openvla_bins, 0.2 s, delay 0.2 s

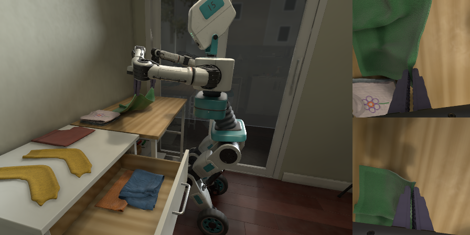R -190 -247 1391, -15 92 36, 96 23 -17, 4. L -256 -153 1127, -15 92 36, 96 23 -17, 6. Base. Camera 1163, 3 -94 -34

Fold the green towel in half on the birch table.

136 119 131 128 127 129 3 134 121 123 128 128 128 15 128 128 128
